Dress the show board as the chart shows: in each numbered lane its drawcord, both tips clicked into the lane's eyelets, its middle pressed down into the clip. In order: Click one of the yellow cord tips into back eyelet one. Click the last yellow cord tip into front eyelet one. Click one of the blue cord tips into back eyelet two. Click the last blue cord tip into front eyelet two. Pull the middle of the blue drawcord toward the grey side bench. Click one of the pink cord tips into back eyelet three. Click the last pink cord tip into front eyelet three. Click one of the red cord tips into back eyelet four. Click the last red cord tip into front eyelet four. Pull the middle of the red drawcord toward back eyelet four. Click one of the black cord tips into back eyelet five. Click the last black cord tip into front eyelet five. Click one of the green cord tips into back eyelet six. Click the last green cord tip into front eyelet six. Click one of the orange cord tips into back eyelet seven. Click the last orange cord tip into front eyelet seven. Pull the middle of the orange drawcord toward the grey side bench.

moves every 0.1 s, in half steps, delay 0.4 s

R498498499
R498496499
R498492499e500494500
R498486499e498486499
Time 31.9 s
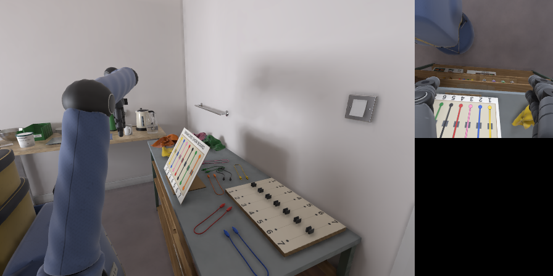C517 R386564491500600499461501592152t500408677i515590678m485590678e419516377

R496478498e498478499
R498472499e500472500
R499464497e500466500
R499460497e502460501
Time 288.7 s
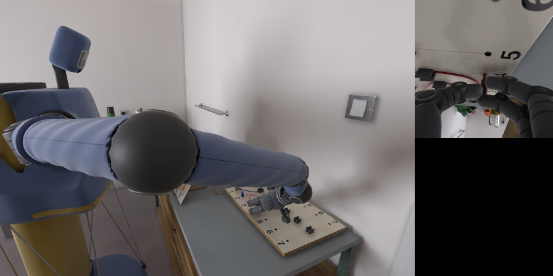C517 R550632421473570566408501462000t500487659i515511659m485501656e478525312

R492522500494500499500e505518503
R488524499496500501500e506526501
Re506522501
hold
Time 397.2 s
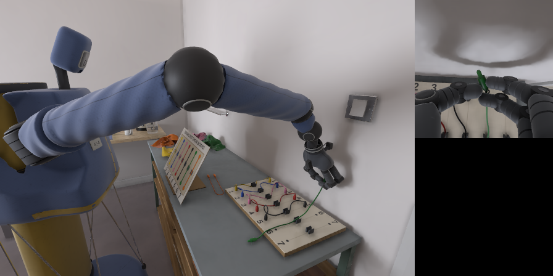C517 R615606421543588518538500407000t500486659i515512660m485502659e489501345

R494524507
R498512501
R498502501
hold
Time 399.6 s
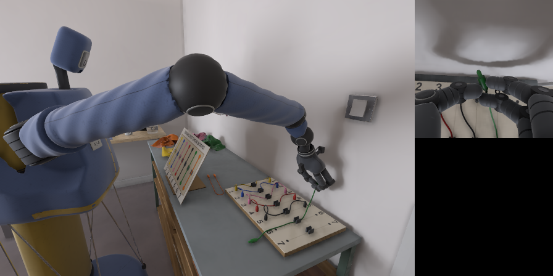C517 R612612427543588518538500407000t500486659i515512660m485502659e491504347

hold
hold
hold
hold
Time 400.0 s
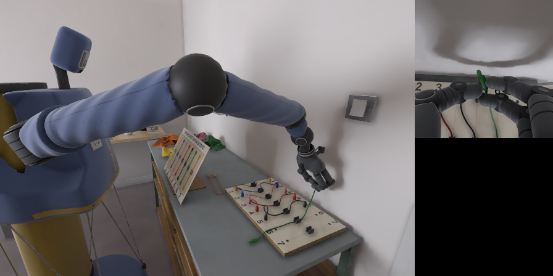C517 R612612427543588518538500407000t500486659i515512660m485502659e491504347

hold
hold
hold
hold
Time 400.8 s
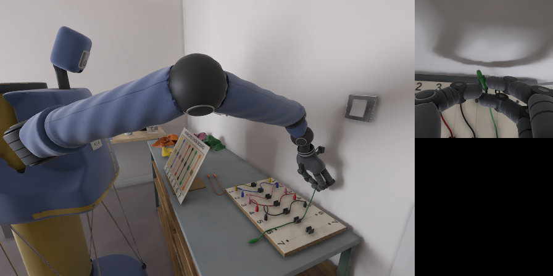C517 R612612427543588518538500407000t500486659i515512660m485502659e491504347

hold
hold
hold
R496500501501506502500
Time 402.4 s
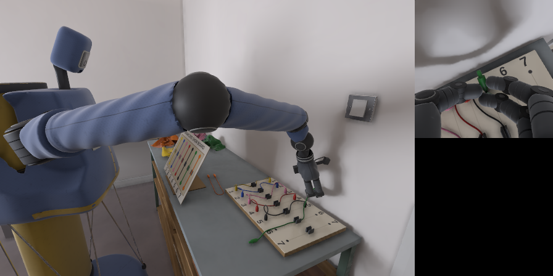C517 R607619426535592518486524404000t500486659i515512660m485502659e492513343

R490506506528554521500
R490506506529554517500
R490506506532554514500
R494508501533552516500
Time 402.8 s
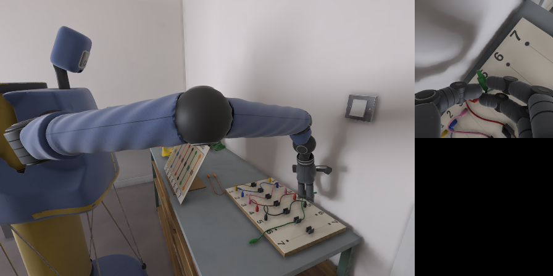C517 R604622427528593522447534422000t500486659i515512660m485502659e493520342

R501508496532548520500
R508510492532540522500
R511514488533534524500
R512514484536532523500
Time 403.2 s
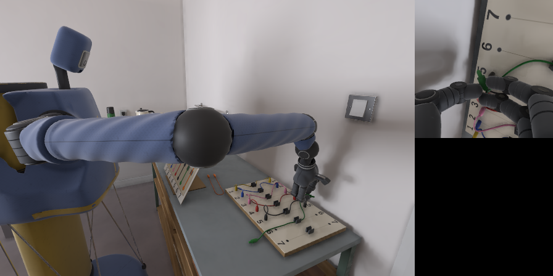C517 R603624428526591531418538458000t500486659i515512660m485502659e492530336

R512512484534530520500
R510510486533526516500
R509508490530522511500
R506506491523516506500
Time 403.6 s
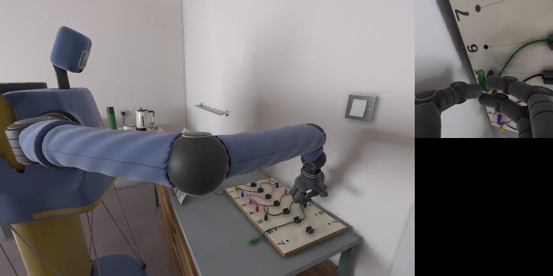C517 R604627426523587544404529494000t500486659i515512660m485502659e491540330

R503502497516510502500
R500500498
hold
hold
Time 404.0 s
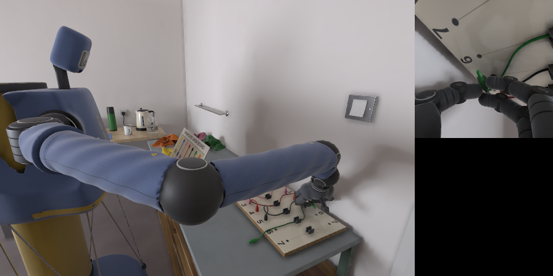C517 R607630424523578559403514519000t500486658i515512660m485502659e487551324

hold
R498496501
hold
R498498501503500503500
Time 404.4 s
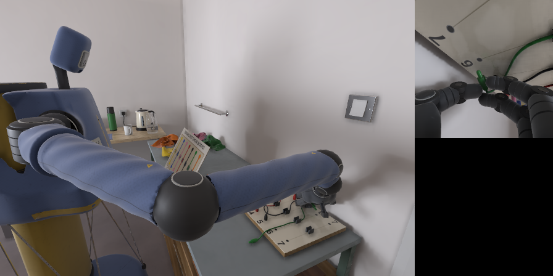C517 R608630423525574563404512524000t500486658i515512660m485502659e486555321

R498498501505500505500
R498500500506498508500
R498498501506498508500
R498498500506498508500
R496498499507498506500
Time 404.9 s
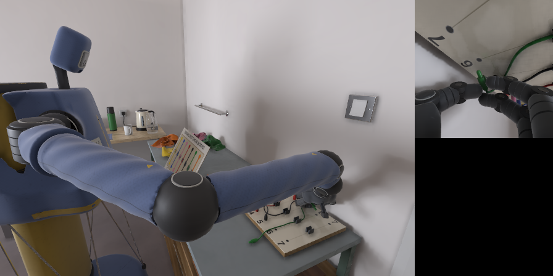C517 R608631423524573564403510524000t500486658i515512660m485502659e486556321

R496498499507498506500
R498500500507498506500
R500498502507498506500
R498500500509498506500
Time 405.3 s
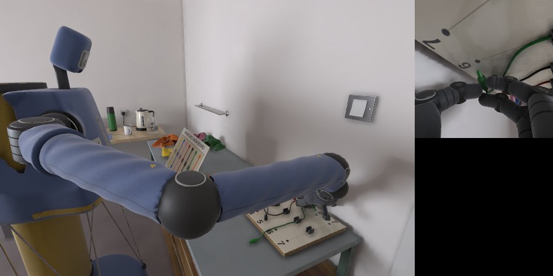C517 R608631423519571568403504523000t500486658i515512660m485502659e487556324

R496498501509498506500
R498498500507500506500
R499500498505498505500
R499504494505498503500
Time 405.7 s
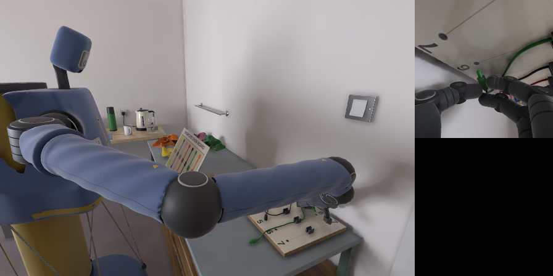C517 R608631423515568572402498522000t500486658i515512660m485502659e488558325

R499506494
R500506492
hold
hold
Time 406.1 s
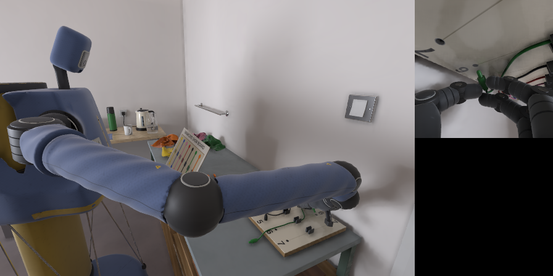C517 R608632422511565575402493520000t500486658i515512660m485502659e489559327

R497498503
hold
hold
hold
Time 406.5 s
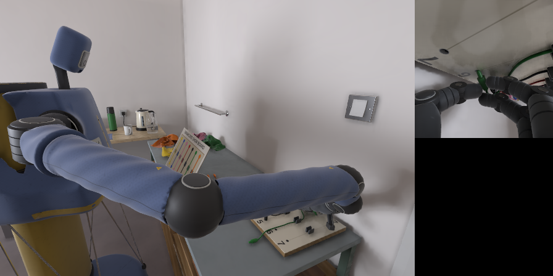C517 R608633420511564576402493520000t500486658i515512660m485502659e489560328

R499498496500502500500
R500498492499504498500
R498498489499504496500
R498496489499504496500
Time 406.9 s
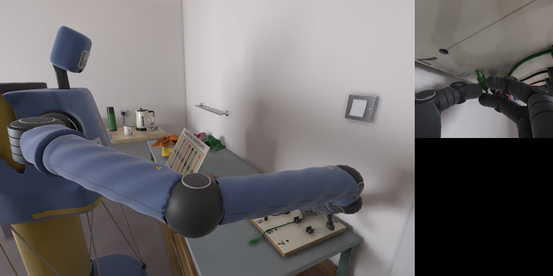C517 R608633421511564576402493520000t500486658i515512660m485502659e489560328

R499496487499506496500
R498496489499506496500
R499498485499506496500
R499498485499506496500
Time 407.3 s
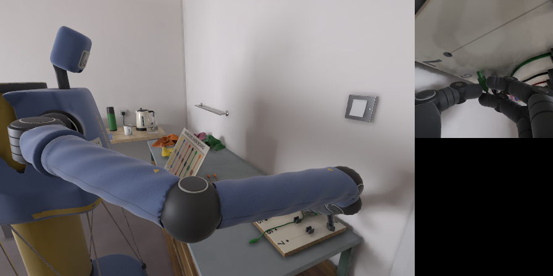C517 R608634419514564575403495522000t500486659i515512660m485502659e488560325

R501500486499506496500
R501502488497506497500
R500506492490504500500
R499510496485500505500t500503499i500495497e517474525
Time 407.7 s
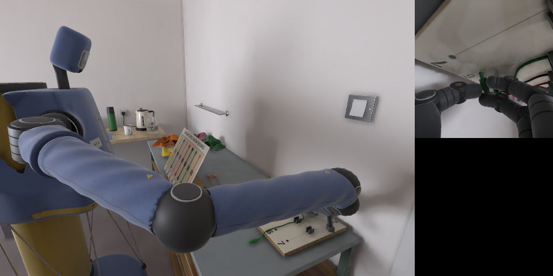C517 R609633417519564574404498526000t500486659i515513661m485503659e485562321

R499506506480500506500m500501501
R499506506478500505500
R497510505480500506500
R497512503482500508500
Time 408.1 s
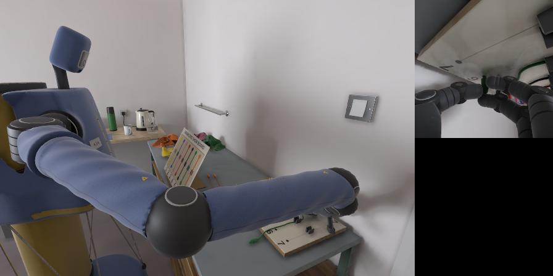C517 R609633414522567571404500529000t500487658i515512660m485501658e483561319

R498516501484500506500
R497518503489498504500
R495518503493492503500
R495512503498484501500
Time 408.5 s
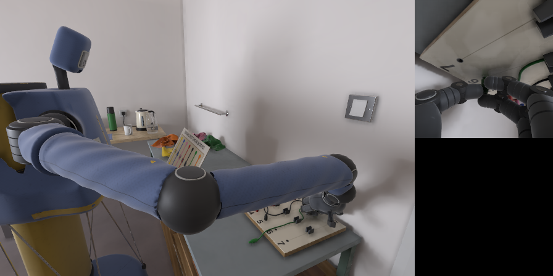C517 R609634414519576562404500529000t500487658i515509659m485501657e487554324

R495514505498478501500
R493514504498478501500
hold
hold
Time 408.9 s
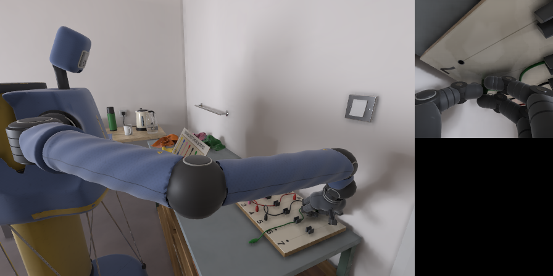C517 R610635414515580557403500526000t500487658i515509659m485500656e490551329

R491512504500498500500
hold
R493512504
R493512504498500501500t500503499
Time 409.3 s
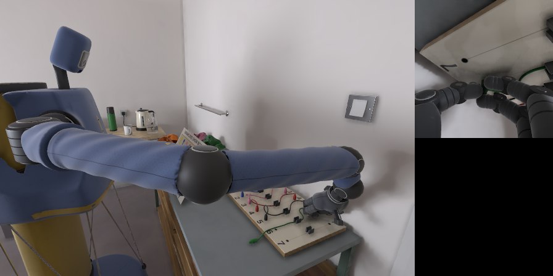C517 R610635414509581558401500514000t500486658i515509659m485499655e494548337

R493508504t500500499i500503501m500508505
R493504504t500495500i500508501m500515505
R493498504t500491501i500511501m500518504
R493492504t500491502i500509501m500518505
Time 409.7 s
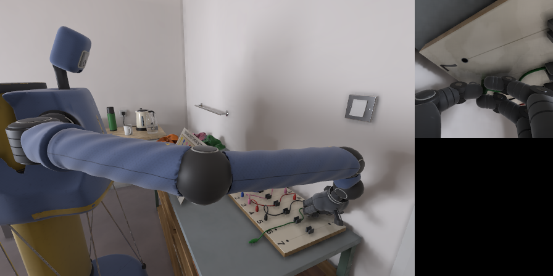C517 R610635414509580559401500514000t500486658i515509659m485499655e494548337

R493478502t500495500i500506500m500521505
R493464502m500520506
R494444501m500508502
R490432500498504500500m500499500
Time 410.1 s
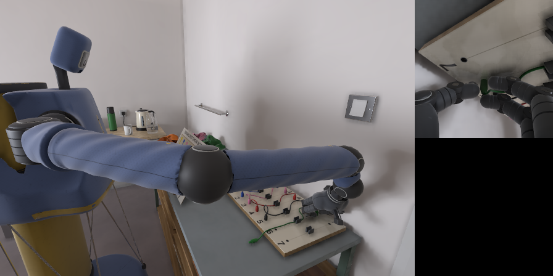C517 R609635414508581558401500514010t500480659i515518660m485508656e494548337

R475430494494510501500m500496499
R456442487489516502500m500496499
R441460480487524503500
R430476475484530506500
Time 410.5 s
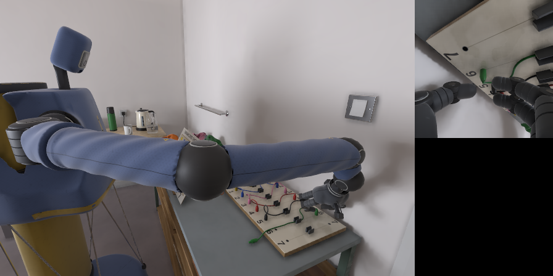C517 R609627414508581558401500514025t500477658i515522660m485526661e493545335

R415488469479536509500e460490435
R404490465477540511500e461484441
R392490462476546515500e464478452
R385490458475550519500
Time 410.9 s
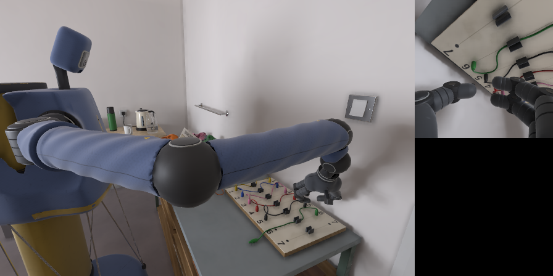C517 R599617410515586549404501529023t500476658i515522660m485522660e487539323

R383490456476550521500
R387488457478550524500e488470489
R394492460479546526500e494448501
R406492465482542524500e492424506
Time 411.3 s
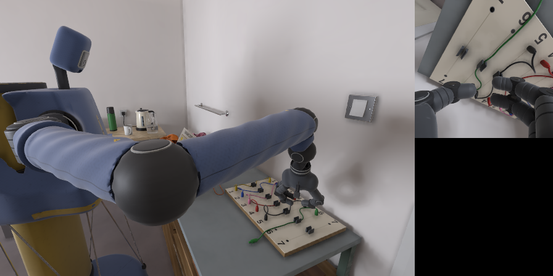C517 R579616402521593529418500557022t500476658i515522660m485522660e477536309

R417500470486538523500e492428508
R428510473489532520500e492438508
R445528479492524517500e497452512
R460542486495518513500e501460515
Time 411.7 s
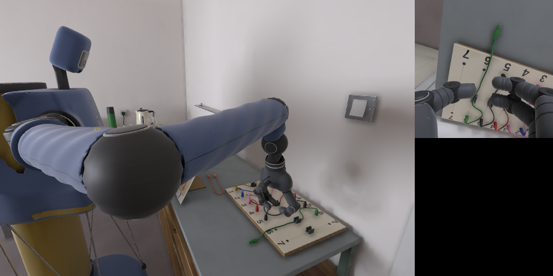C517 R556615392514599509443500582022t500477658i515522660m485522660e472529304

R477542492498510510500e503474513
R488532497499504504500e505482514
R496516501e503490507
Re503498505
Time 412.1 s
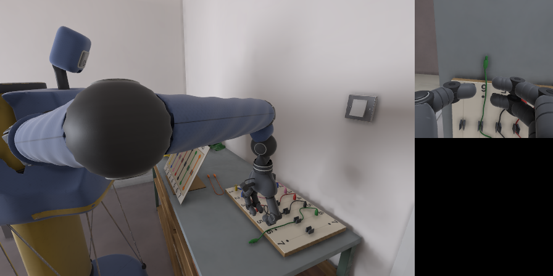C517 R542619386503600501462501592022t500477658i515522660m485522660e470515304

hold
hold
R498510501
R497528503500502500500
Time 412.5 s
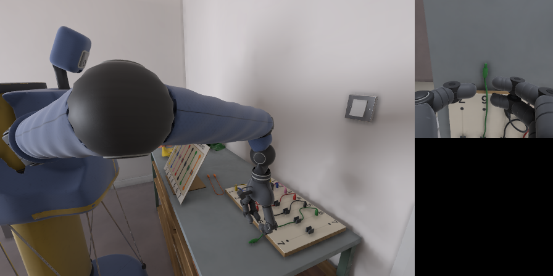C517 R540625385500600500465500594022t500477658i515522660m485522660e470510307

R497548503
R497556503
R497554503e511526505
R497546503
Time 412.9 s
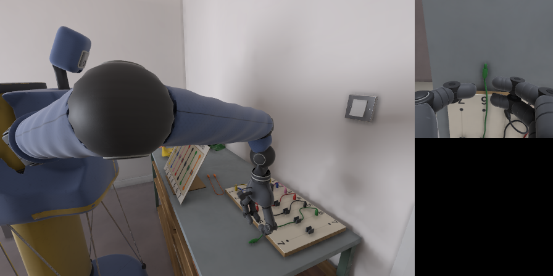C517 R540627385500600500465500594022t500477658i515522660m485522660e470511307

R497532503
R498524501500502500500
R498510501
R498502501
